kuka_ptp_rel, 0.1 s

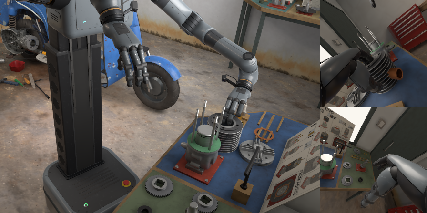R joints 93 83 -76 132 -115 77 -97, 476 -134 344, 13 -1 -99, 98 -13 13, 96, tips 17 -13 122, 29 106 123, 6 107 125, -18 107 121. L joints 11 49 -14 83 117 -58 -80, 555 264 74, 22 -47 -86, -39 77 -52, 59, tips 17 -9 124, 27 -84 124, 6 -84 124, -13 -40 67. Torso joints 708. Base. Camera 1098 -606 755, -60 58 -55, 65 76 9

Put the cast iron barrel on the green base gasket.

L: PTP_REL {A1 0.06, A2 -0.07, A3 -0.03, A4 -0.12, A5 -0.02, A6 -0.02, A7 -0.06}
L: GRIP(51.7)
L: SET_thumb({thumb_x -0.1, thumb_y -5.7, thumb_z 0.1})
L: SET_index({index_x -1.2, index_y 6.5, index_z 0.1})
L: SET_middle({middle_x 0.0, middle_y 5.2, middle_z 0.0})
